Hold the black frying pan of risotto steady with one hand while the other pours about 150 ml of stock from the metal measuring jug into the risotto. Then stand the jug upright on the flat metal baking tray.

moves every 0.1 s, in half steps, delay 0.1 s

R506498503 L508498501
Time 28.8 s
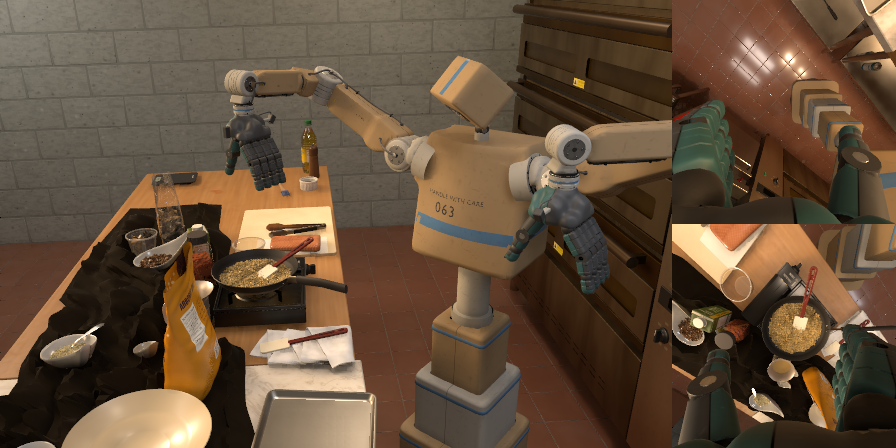C523 R430634678500600501574501433156t500404681i543593684m514593684r486593684l457593684e488581736 L613649542500600499425501566156t500597680i543407683m514407683r486407683l457407683e695585552

R508492503 L508494501
R507480505e502480498 L508482501e500484500
R506464503e500464498 L508466501e500468498
R506452503e505444495 L506454499e499446506
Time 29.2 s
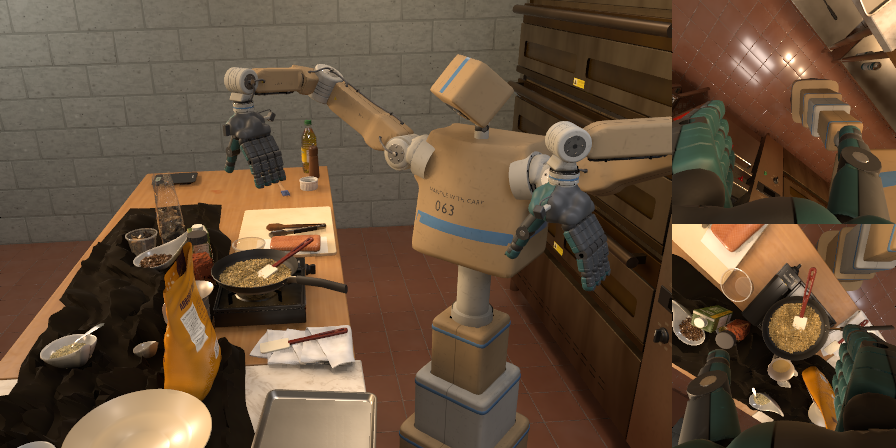C523 R430631678500600501574501433156t500404681i543593684m514593684r486593684l457593684e488579736 L613646543500600499425501566156t500597680i543407683m514407683r486407683l457407683e695583552

R508444503e510434490 L508446499e497434516
R508446503e508438489 L508448501e497438516
R506456503e505448493 L508456501e499450508
R506458503e503452494 L506460501e499452506
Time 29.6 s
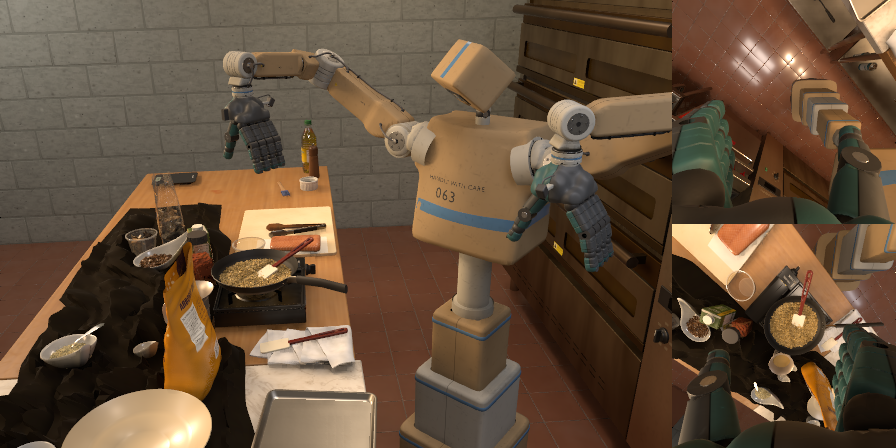C523 R430620678500600501574501433156t500404681i543593684m514593684r486593684l457593684e489568735 L613635543500600499425501566156t500597680i543407683m514407683r486407683l457407683e695570555

R506458503e503450494 L506460499e499452504
R506458503e503450494 L506458499e499454504
R506458503e503452494 L508458501e499454504
R506464503e500460498 L508466501e498462498
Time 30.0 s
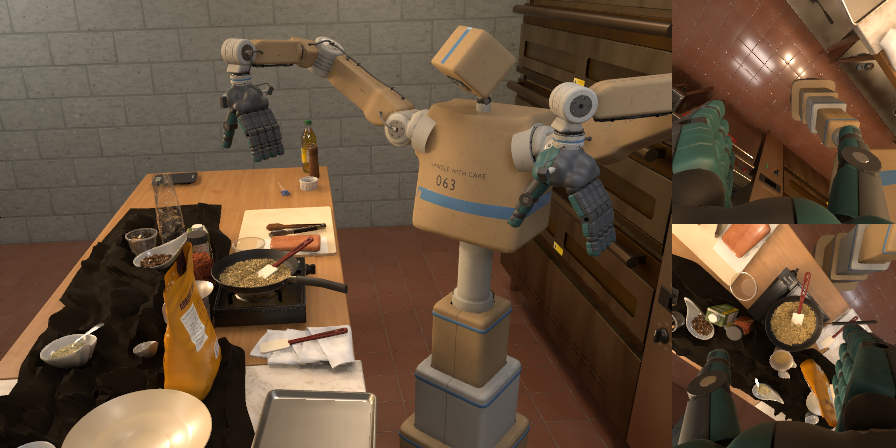C523 R430612678500600501574501433156t500404681i543593684m514593684r486593684l457593684e489558735 L613626542500600499425501566156t500597680i543407683m514407683r486407683l457407683e695560555

R508478503e496474501 L508480501e499476492
hold
hold
hold
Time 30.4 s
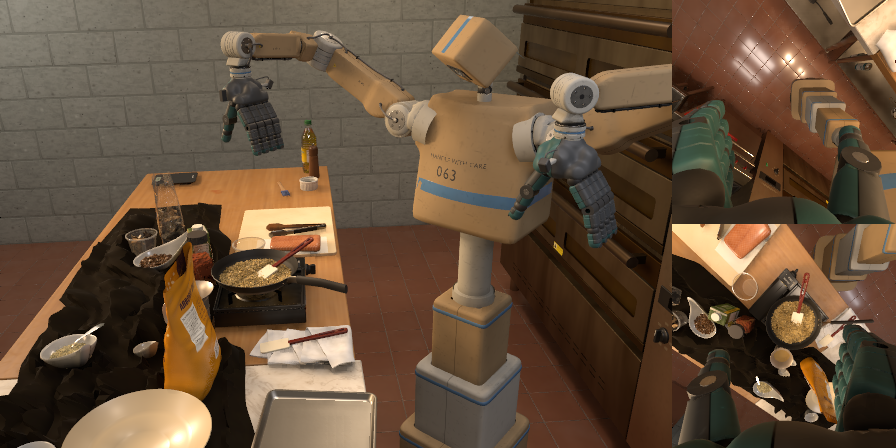C523 R430608678500600501574501433156t500404681i543593684m514593684r486593684l457593684e488554736 L613623543500600499425501566156t500597680i543407683m514407683r486407683l457407683e695555554

hold
hold
hold
R506496503 L506498501502502502500
L502500498504504503500
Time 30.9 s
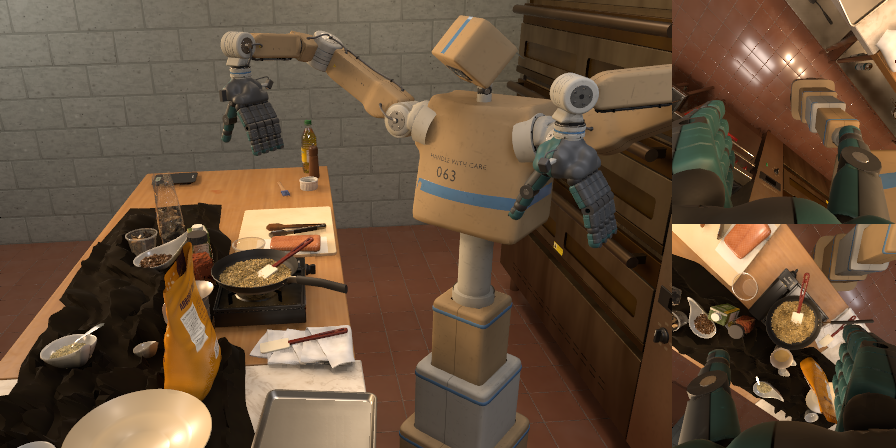C523 R430608678500600501574501433156t500404681i543593684m514593684r486593684l457593684e488554735 L613623543500600499425501566156t500597680i543407683m514407683r486407683l457407683e695555554

L499502496507504505500e500516488
L496504497511506508500
L493506495512510510500
L491508492514510511500e499554469
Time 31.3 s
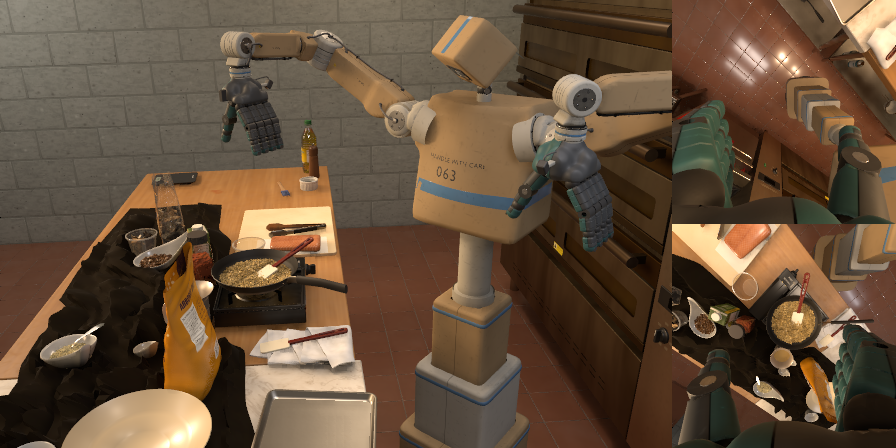C523 R430608678500600501574501433156t500404681i543593684m514593684r486593684l457593684e489553735 L611624542496600505428494569156t500597680i543407683m514407683r486407683l457407683e695561550

L489510494518512513500e498568463
L487514496520514516500e495580461
L484516497520514516500
L482518497521516518500
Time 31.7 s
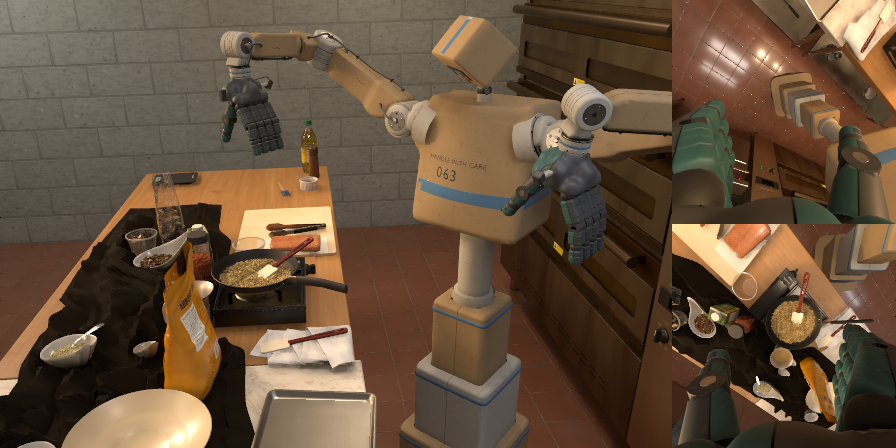C523 R430608678500600501574501433156t500404681i543593684m514593684r486593684l457593684e489553735 L606626540488597519436478574156t500597680i543407683m514407683r486407683l457407683e695574543

L482520497523516518500
L482524501523516518500
L479526502523516520500
R507498505 L479526504523516520500
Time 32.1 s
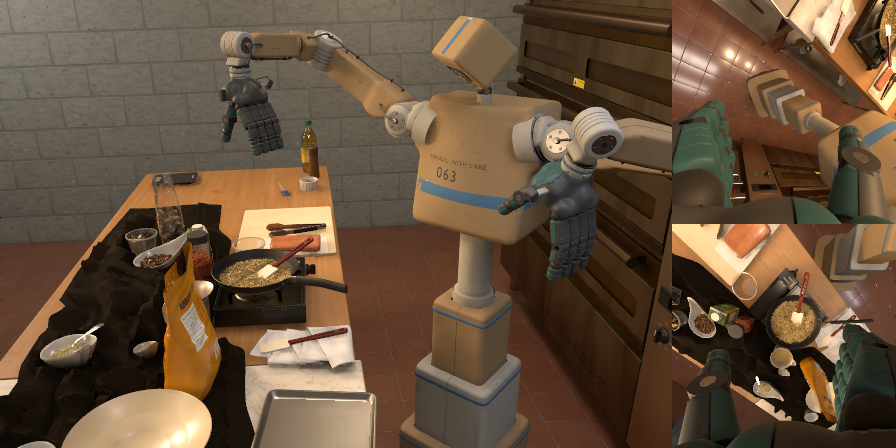C523 R430608678500600501574501433156t500404681i543593684m514593684r486593684l457593684e489553735 L601631540478590538450456575156t500597680i543407683m514407683r486407683l457407683e692595536

L480526509523516518500
L480526511521516518500
L480524511519514518500
L482522511518512515500
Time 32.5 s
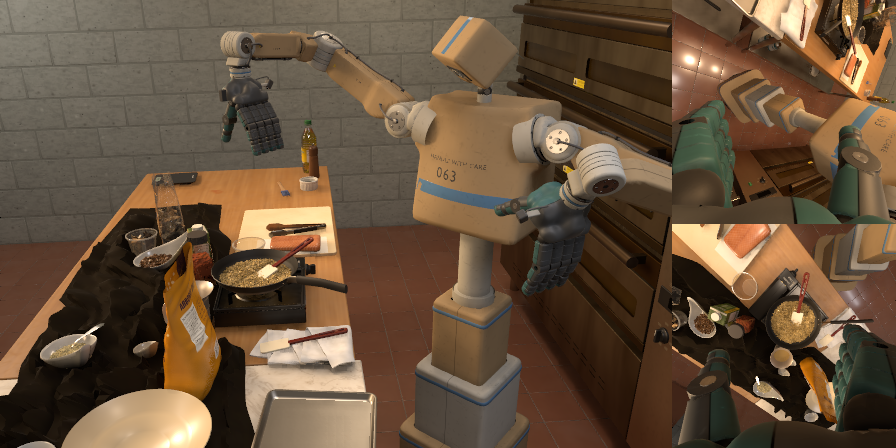C523 R430608678500600501574501433156t500404681i543593684m514593684r486593684l457593684e488554735 L595638542472577556467437570156t500597680i543407683m514407683r486407683l457407683e685616534

L484520511516512515500
L486516512514510513500
L488512510510506510500
L493510507507504507500
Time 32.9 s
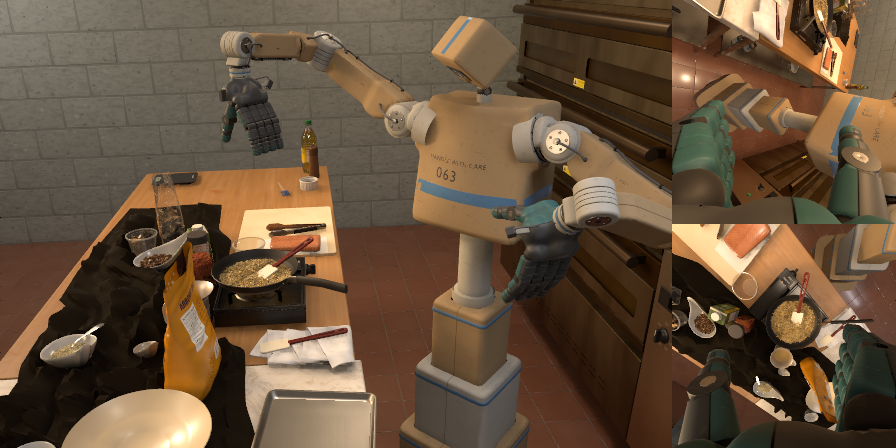C523 R430608678500600501574501433156t500404681i543593684m514593684r486593684l457593684e488554735 L590643544469566569481425563156t500597680i543407683m514407683r486407683l457407683e678631534

L499506506505504505500
hold
hold
hold
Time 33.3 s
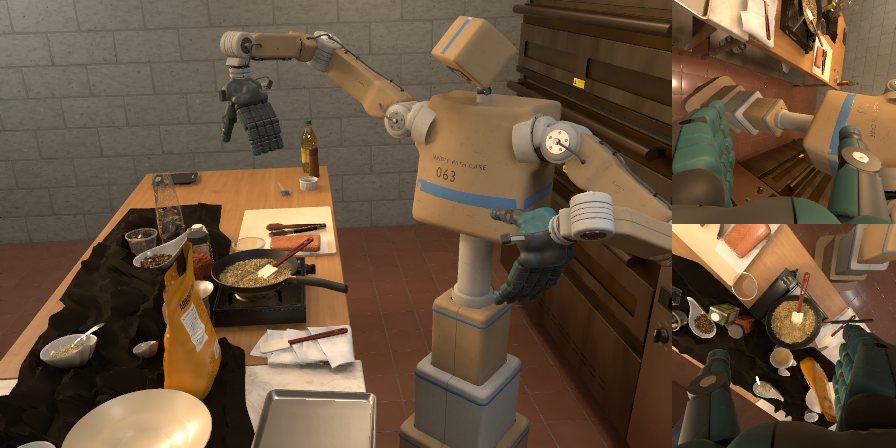C523 R430608678500600501574501433156t500404681i543593684m514593684r486593684l457593684e488554735 L589645545469561572486421560156t500597680i543407683m514407683r486407683l457407683e676636535

hold
hold
L506496501
L506494501
hold
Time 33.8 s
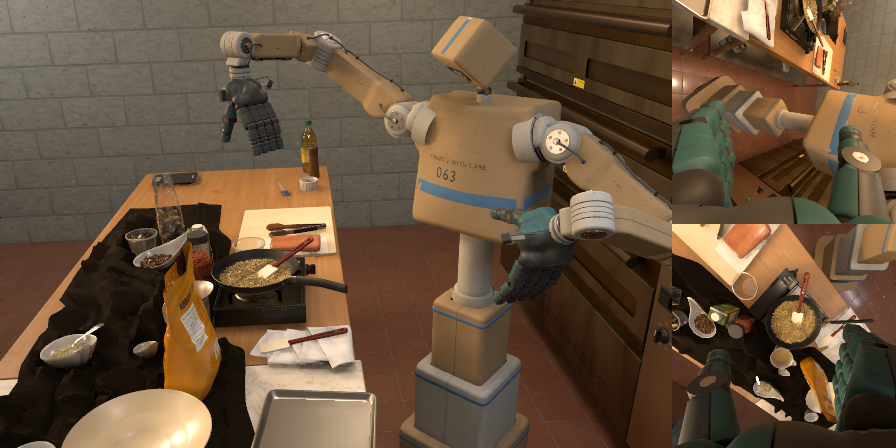C523 R430608678500600501574501433156t500404681i543593684m514593684r486593684l457593684e488554735 L589644545469562572485422560156t500597680i543407683m514407683r486407683l457407683e676635535

hold
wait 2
R508504499496500499500
R510516492490502496500
R510530479485502491500
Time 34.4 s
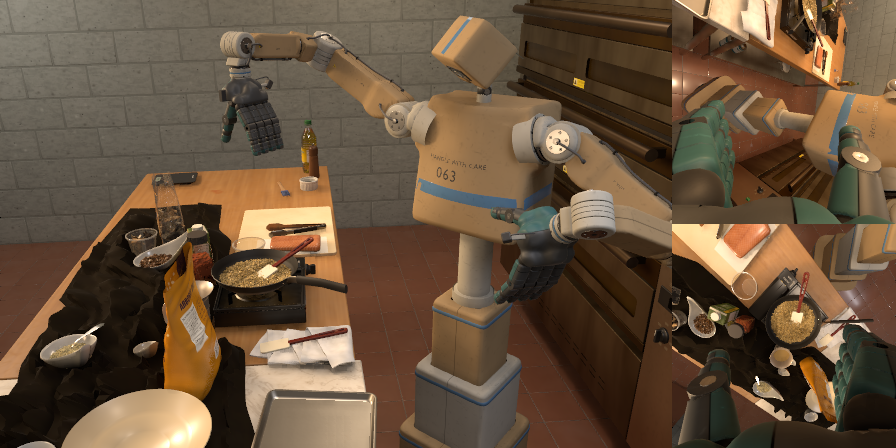C523 R430608677500600500574500433156t500404681i543593684m514593684r486593684l457593684e488555736 L589644545469562572485422560156t500597680i543407683m514407683r486407683l457407683e676635535

R512544468478504486500
R515552458471506483500
R519558447463510479500
R521562439460514475500 L504498503
